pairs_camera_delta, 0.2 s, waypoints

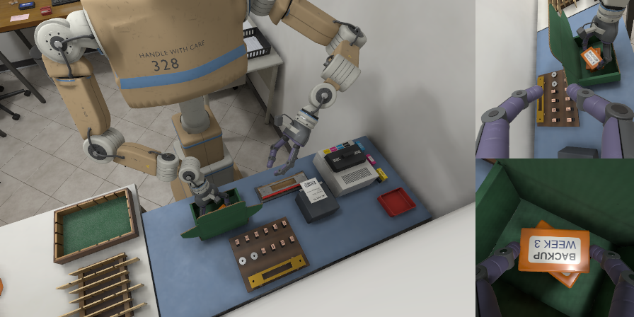R -69 214 920, 37 75 54, -70 61 -37, 80, tips 0 -48 146, 0 48 147. L 107 26 714, -50 82 27, -32 -47 83, 27, tips 0 22 146, 0 -22 147. Base. Camera 941, 0 -52 -85

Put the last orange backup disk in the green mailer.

R: position x=-1 y=+0 z=+0 rotation rx=+0.0 ry=-0.1 rz=+0.0 grip=+6 thumb thumb_x=+0 thumb_y=-5 thumb_z=+0 index index_x=+0 index_y=+4 index_z=+0 | L: position x=+0 y=+0 z=+0 rotation rx=+0.0 ry=+0.0 rz=+0.0 thumb thumb_x=+0 thumb_y=+0 thumb_z=+0 index index_x=+0 index_y=+0 index_z=+0 | base forward=+0 left=+0 turn_left=+0.0
